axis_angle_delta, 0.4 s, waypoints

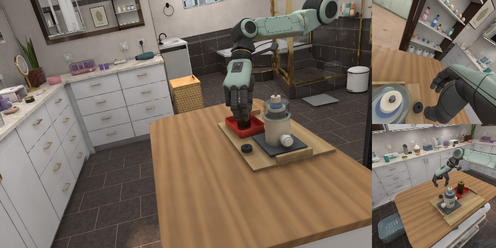R 525 410 942, -1 -1 -100, 34 94 -1, 49, tips 20 22 149, 31 90 150, 8 90 150, -13 48 79. Camera 533 1219 1271, 22 -90 -39, -97 -16 -18

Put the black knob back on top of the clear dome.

position: 0.9 0.3 -12.8; rotation: 0.02 -0.03 1.00 12.3; gripper: 5.0; thumb: 0.0 -0.1 0.0; middle: 0.0 0.1 0.0; ring: 0.0 0.0 -0.1
